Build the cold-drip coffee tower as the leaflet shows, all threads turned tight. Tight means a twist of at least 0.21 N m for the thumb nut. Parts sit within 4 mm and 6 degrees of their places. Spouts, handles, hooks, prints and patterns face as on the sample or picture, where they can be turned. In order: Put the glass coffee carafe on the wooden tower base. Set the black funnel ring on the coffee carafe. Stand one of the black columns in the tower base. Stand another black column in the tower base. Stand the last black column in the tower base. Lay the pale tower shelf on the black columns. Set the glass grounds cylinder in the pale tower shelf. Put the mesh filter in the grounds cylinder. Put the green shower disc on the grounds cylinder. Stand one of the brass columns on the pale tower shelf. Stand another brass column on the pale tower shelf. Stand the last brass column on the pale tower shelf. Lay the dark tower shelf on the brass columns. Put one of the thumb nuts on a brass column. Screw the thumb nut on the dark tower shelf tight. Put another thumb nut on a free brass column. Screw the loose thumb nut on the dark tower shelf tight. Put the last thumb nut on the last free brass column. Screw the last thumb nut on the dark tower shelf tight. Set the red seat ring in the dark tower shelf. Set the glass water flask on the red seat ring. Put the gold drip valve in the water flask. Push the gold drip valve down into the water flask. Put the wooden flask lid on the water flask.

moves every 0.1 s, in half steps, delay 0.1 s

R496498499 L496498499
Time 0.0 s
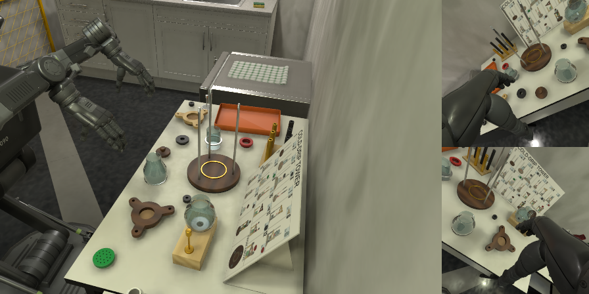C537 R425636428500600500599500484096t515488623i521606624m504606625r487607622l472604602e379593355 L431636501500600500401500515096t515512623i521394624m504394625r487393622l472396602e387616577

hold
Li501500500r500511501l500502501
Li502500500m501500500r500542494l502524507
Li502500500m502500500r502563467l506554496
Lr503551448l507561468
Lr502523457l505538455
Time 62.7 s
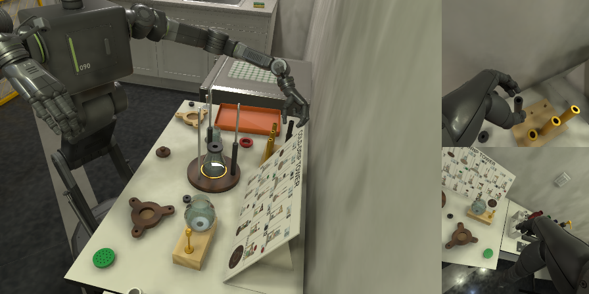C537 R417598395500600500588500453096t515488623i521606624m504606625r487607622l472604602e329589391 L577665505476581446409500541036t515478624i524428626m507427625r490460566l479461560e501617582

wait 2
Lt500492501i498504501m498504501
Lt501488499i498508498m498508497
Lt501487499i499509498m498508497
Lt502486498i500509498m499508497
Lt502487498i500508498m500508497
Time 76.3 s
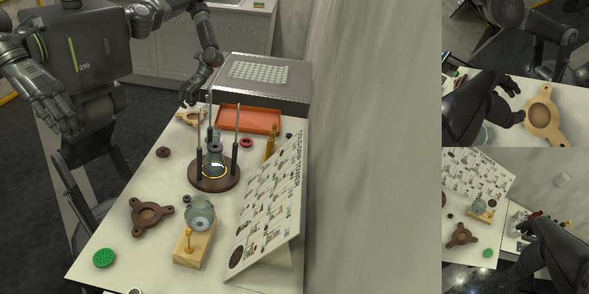C537 R417598395500600500588500453096t515488623i521606624m504606625r487607622l472604602e329589391 L473679552500600501587500549034t515477624i523429626m506429625r490460566l479461560e477584618

L479548505498516499500
L489524502
L498506499
hold
L501498498
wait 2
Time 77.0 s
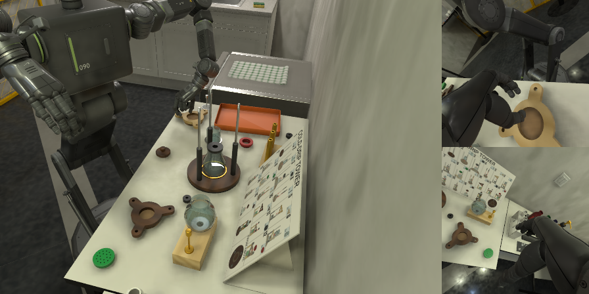C537 R417598395500600500588500453096t515488623i521606624m504606625r487607622l472604602e329589391 L470686553500600500590500543034t515477624i523429626m506429625r490460566l479461560e481586615

hold
L501500496
hold
L501498496
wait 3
L501514498
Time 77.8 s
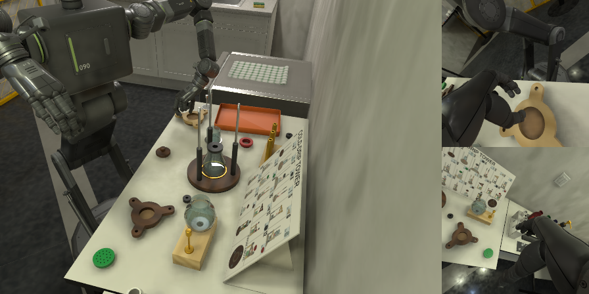C537 R417598395500600500588500453096t515488623i521606624m504606625r487607622l472604602e329589391 L470686552500600500590500543034t515477624i523429626m506429625r490460566l479461560e481587615

L501530498
L498534499
L499528497
L501516498
L500506500
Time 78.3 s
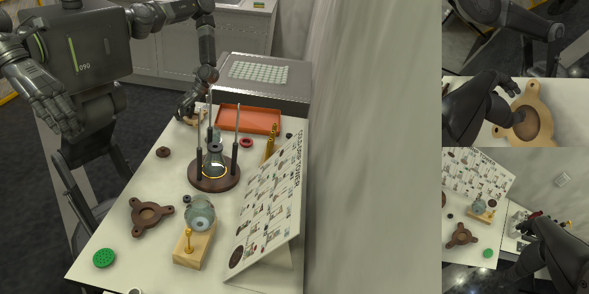C537 R417598395500600500588500453096t515488623i521606624m504606625r487607622l472604602e329589391 L470693552500600500590500543034t515477624i523429626m506429625r490460566l479461560e485590612

hold
hold
hold
Lt500494501i498503501m498503501
Lt501490499i499506499m498506498
Lt501489499i500506499m498506498
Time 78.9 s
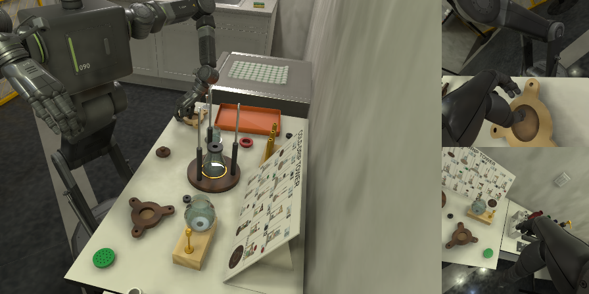C537 R417598395500600500588500453096t515488623i521606624m504606625r487607622l472604602e329589391 L470693552500600500590500543026t515473625i522432626m505432625r490460566l479461560e485590612

Lt501488498i500507499m500506498
Lt501489498i500506499m500506498
Lt502489497i499506498m500506497
Lt501488497i500506498m500506497
hold
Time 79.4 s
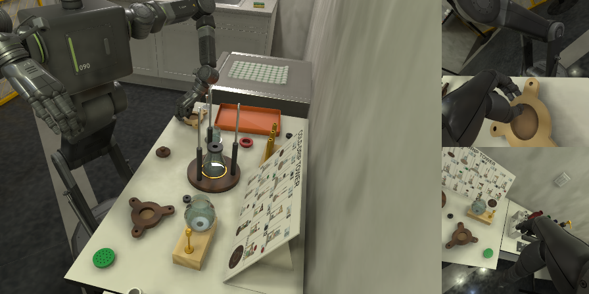C537 R417598395500600500588500453096t515488623i521606624m504606625r487607622l472604602e329589391 L470693552500600500590500543012t516464624i523436625m504438622r490460566l479461560e485590612

Lt500488497
Lt500487496
hold
Lt500488496
hold
L501490498
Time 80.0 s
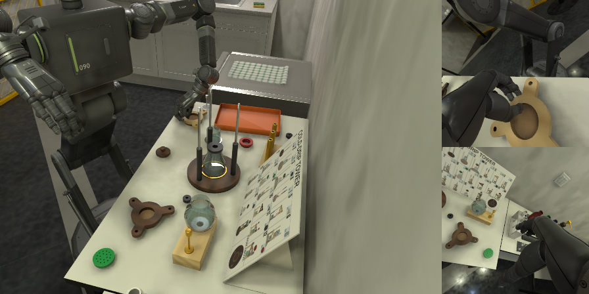C537 R417598395500600500588500453096t515488623i521606624m504606625r487607622l472604602e329589391 L470693552500600500590500543011t516463624i523436625m504438622r490460566l479461560e485590612

L501472498
L502448494500498500500
L503424486500496500500e464480529
L507406475500492500500e459480530
L511400464502486501500
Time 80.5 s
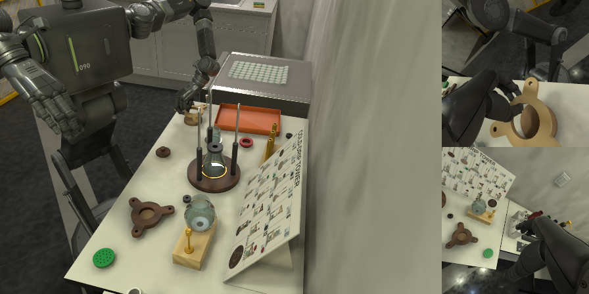C537 R417598395500600500588500453096t515488623i521606624m504606625r487607622l472604602e329589391 L471678550500600500589500546011t516463624i523436625m504438622r490460566l479461560e478585618

L514404456502482501500
L518406447502480501500
L520410441501478503500
L520414435499476502500
L520416433500476500500
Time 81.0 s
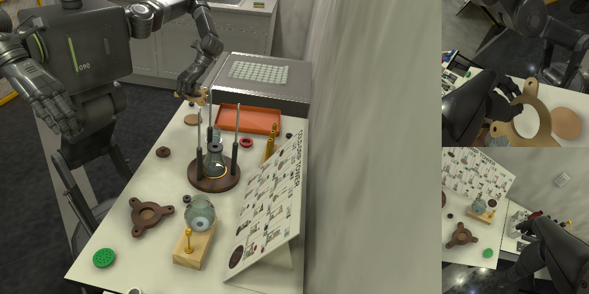C537 R417598395500600500588500453096t515488623i521606624m504606625r487607622l472604602e329589391 L475654536499600501579500562011t516463624i523436625m504438622r490460566l479461560e476585619

L521418431500478500500
L523420427500480500500
L523422427500482500500
L524422428498482499500
L525422426498480499500
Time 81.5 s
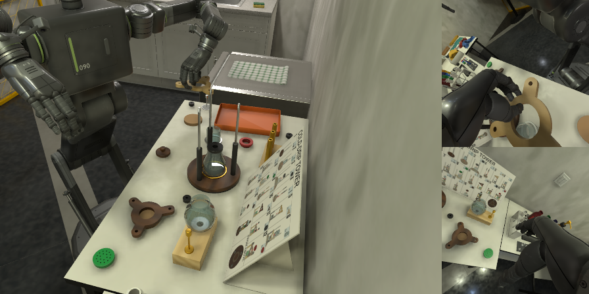C537 R417598395500600500588500453096t515488623i521606624m504606625r487607622l472604602e329589391 L481633518500600500566500575011t516463624i523436625m504438622r490460566l479461560e488589609

L525426426498476499500
L528428425499472497500
Re501500498 L531436422499468497500e548492434
L534446414498464499500e548488428
L536462409500466500500e544490420
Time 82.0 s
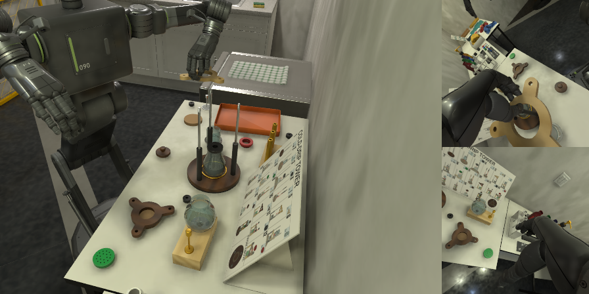C537 R417598395500600500588500453096t515488623i521606624m504606625r487607622l472604602e329589391 L489616498501600500545500589011t516463624i523436625m504438622r490460566l479461560e501589592

L536476402500468500500e541494411
Re498498499 L535488400500470500500e535490411
L534498397500472500500
L530504402498476499500
L529508404498480499500
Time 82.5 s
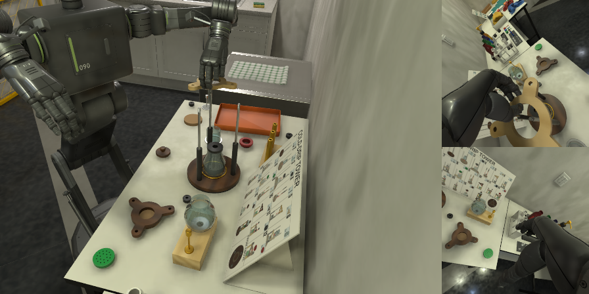C537 R417598395500600500588500453096t515488623i521606624m504606625r487607622l472604602e329589391 L499613471500600500520500598011t516463624i523436625m504438622r490460566l479461560e510587568

L525512420500484500500
L517512442500488500500
L509510469498492499500
L503506491
hold
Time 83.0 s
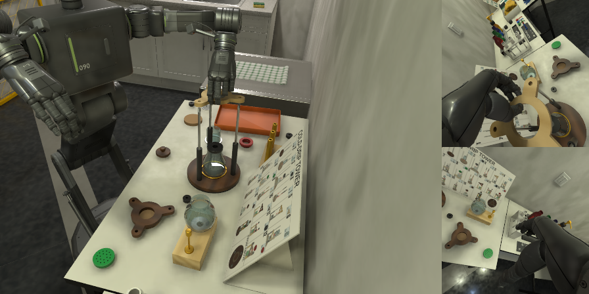C537 R417598394500600500588500453096t515488623i521606624m504606625r487607622l472604602e329589391 L503615457499600500511500599011t516463624i523436625m504438622r490460566l479461560e512588556

hold
hold
hold
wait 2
L498496506
hold
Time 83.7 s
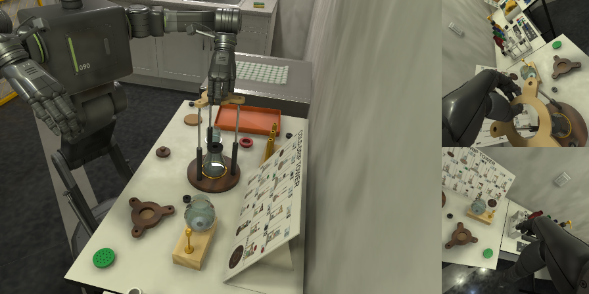C537 R417598394500600500588500453096t515488623i521606624m504606625r487607622l472604602e329589391 L503616458500600500511500599011t516463624i523436625m504438622r490460566l479461560e512588557

hold
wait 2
L499500502504500500500
L497500501510500502500
L497500501511500504500
L499500502509500503500
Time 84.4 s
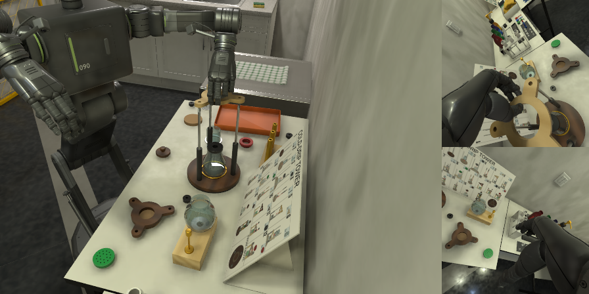C537 R417598395500600500588500453096t515488623i521606624m504606625r487607622l472604602e329589391 L503616458499600504511496599011t516463624i523436625m504438622r490460566l479461560e512587554

L499504502
L499506502
L499508504
L499508504
L499508502
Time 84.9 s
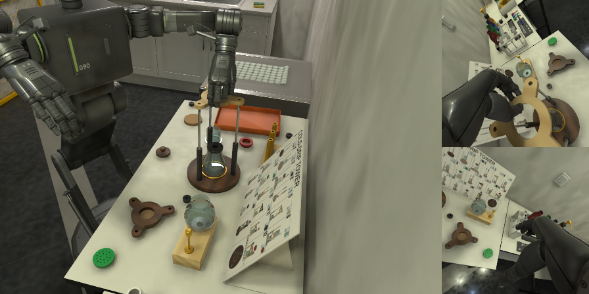C537 R417598395500600500588500453096t515488623i521606624m504606625r487607622l472604602e329589391 L503618458498600507511493599011t516463624i523436625m504438622r490460566l479461560e512588554

L499508502e501498503
L499508502e501498503
L499508502e500500500
L497508503
L497508503
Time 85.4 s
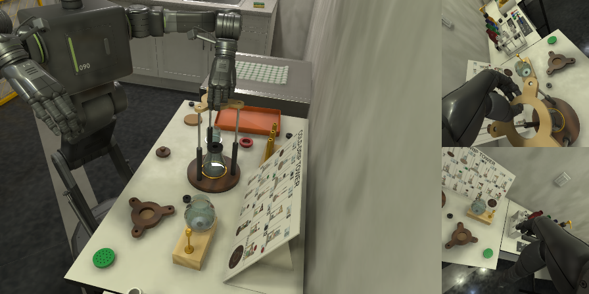C537 R417598394500600500588500453096t515488623i521606624m504606625r487607622l472604602e329589391 L503620458498600507511493599011t516463624i523436625m504438622r490460566l479461560e512588554

L499508504
L499508502
L499504502
hold
hold
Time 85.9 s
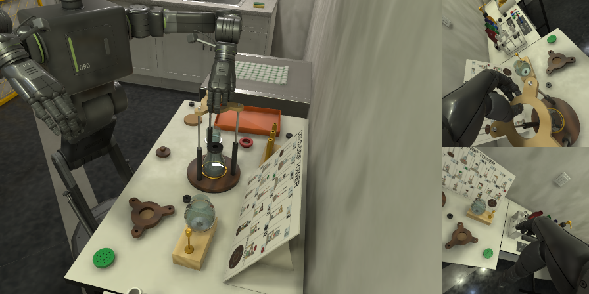C537 R417598395500600500588500453096t515488623i521606624m504606625r487607622l472604602e329589391 L503623458498600507511493599011t516463624i523436625m504438622r490460566l479461560e512589554

L499512504
L499530504
L499554502
L499570502
L499580502
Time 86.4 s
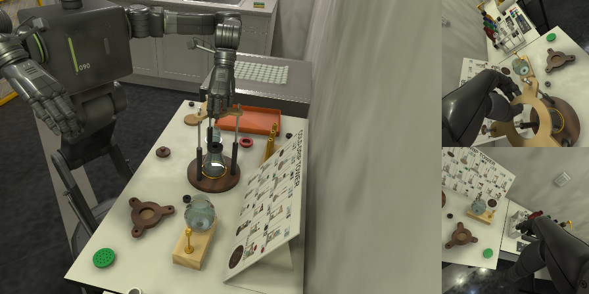C537 R417598395500600500588500453096t515488623i521606624m504606625r487607622l472604602e329589391 L503631458498600507511493599011t516463624i523436625m504438622r490460566l479461560e512593555

L499584502
L499584504e497526501
L499574504
L499556502500500500500
L499538502
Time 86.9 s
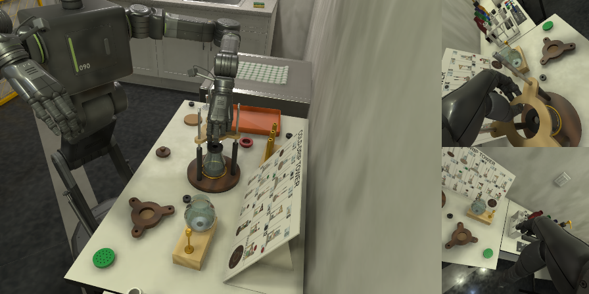C537 R417598395500600500588500453096t515488623i521606624m504606625r487607622l472604602e329589391 L503652458497600507511493599011t516463624i523436625m504438622r490460566l479461560e511601556

L499516502
hold
hold
Lt498506500i500497500m500497500
Lt499505500
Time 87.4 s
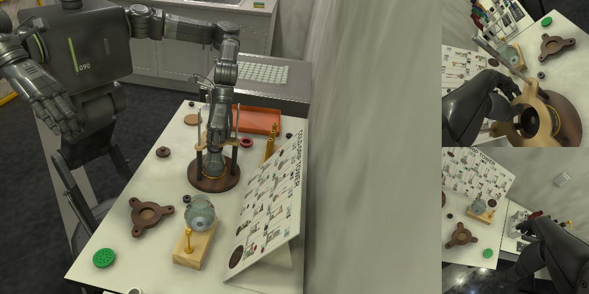C537 R417598395500600500588500453096t515488623i521606624m504606625r487607622l472604602e329589391 L503656458497600507511493599013t515464624i524436625m504437622r490460566l479461560e511602556

Lt499504499i499497499m501497499
Lt499506499i499497499m501497499
Lt499503500i499495500m500495501
Li499494501m499494502
Lt499500501i499497501m499496502
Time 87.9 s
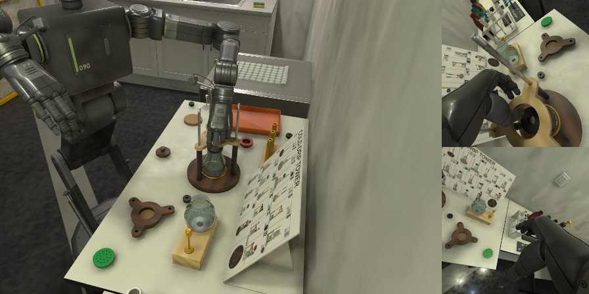C537 R417598395500600500588500453096t515488623i521606624m504606625r487607622l472604602e329589391 L503656458497600508511493599026t514471624i522429625m504431622r490460566l479461560e511602556

Li499498501
Lm500499501
Lm500499501
hold
Lm500499501
hold
L499490502t502510500i502498500m503497501
L499474502t502516500i502493500m503492501
L499448502t502520500i502487500m502487500
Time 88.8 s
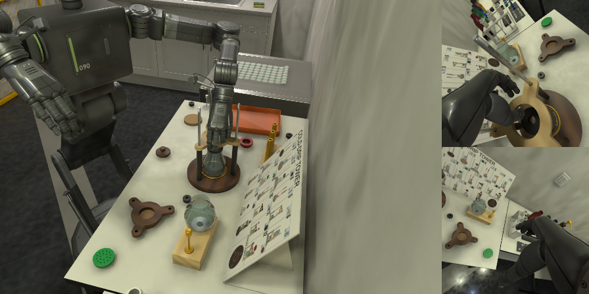C537 R417598395500600500588500453096t515488623i521606624m504606625r487607622l472604602e329589391 L503654458497600508511493599040t515479625i523425626m506424625r490460566l479461560e511601556

L497420503t500519500i501484500m500484500
L497402503498500499500t500515500i500487500m500487500
L496394505
L495394509499502497500e503452499
L493394512499502497500
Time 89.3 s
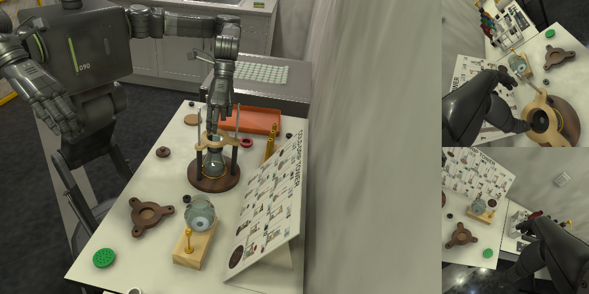C537 R417598395500600500588500453096t515488623i521606624m504606625r487607622l472604602e329589391 L502630459498600506511494599078t515500625i523407626m506407626r490460566l479461560e512592556

L493410525499502497500
L494430545497502497500
L500454568498502495500
L505470589499504497500
L511480602
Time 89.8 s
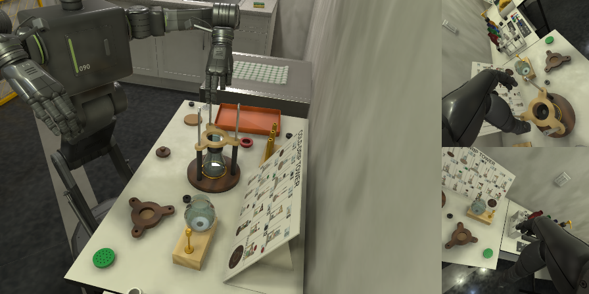C537 R417598394500600500588500453096t515488623i521606624m504606625r487607622l472604602e329590391 L502614472502600504513495599078t515500625i523407626m506407626r490460566l479461560e510586568

L516490608498500499500
L518500607497496501500e461504607
L521512604499490504500e453504604
L520532590500486504500e451506593
L513558573500484504500
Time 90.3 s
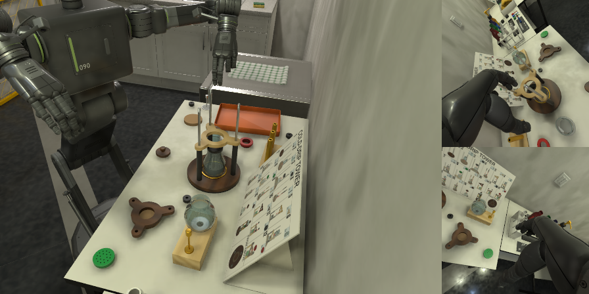C537 R417598395500600500588500453096t515488623i521606624m504606625r487607622l472604602e329589391 L507616499500600503507497600078t515500625i523407626m506407626r490460566l479461560e500588595

L506578553500488504500
L499594538
L492600523498502499500
L488604515498508499500
L487602512498512499500
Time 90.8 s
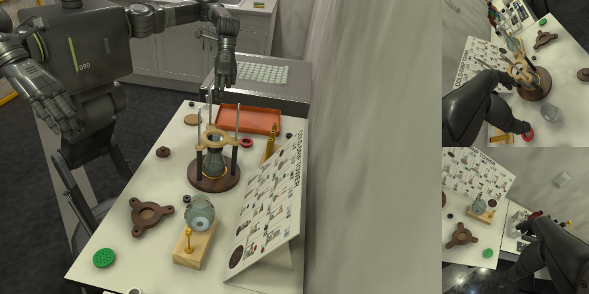C537 R417598395500600500588500453096t515488623i521606624m504606625r487607622l472604602e329589391 L506640508498600502505498600078t515500625i523407626m506407626r490460566l479461560e491590606

L486602510499514497500
L486602508499512497500
L488600504498510499500
L490586503498508499500
L493564502499506497500
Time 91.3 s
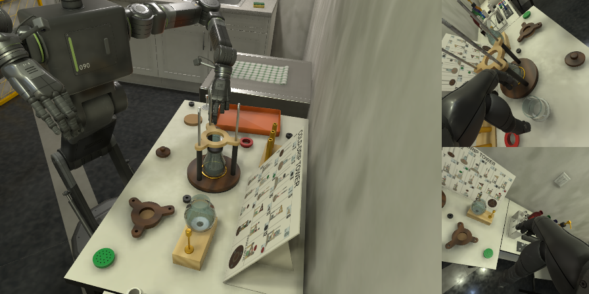C537 R417598395500600500588500453096t515488623i521606624m504606625r487607622l472604602e329589391 L503666510499600501515499599078t515500625i523407626m506407626r490460566l479461560e492593604

L497536501
hold
L500502500
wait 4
L501498498
hold
hold
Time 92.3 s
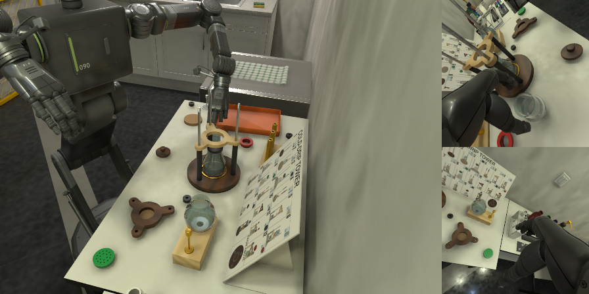C537 R417598395500600500588500453096t515488623i521606624m504606625r487607622l472604602e329589391 L503671510500600501516499599078t515500625i523407626m506407626r490460566l479461560e493594603

hold
L499508497
L499520497
L498532499
L500536500
L500532500
